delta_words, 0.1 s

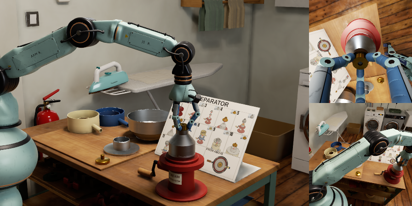R 97 471 1455, 0 100 1, -100 0 3, 28, tips 0 -22 147, 19 10 147, -19 11 147. Base. Camera 721, 0 26 97, 100 0 0

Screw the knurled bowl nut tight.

R away 1 ccw 4 close 2t500499500i501501500m499500500 B500500500
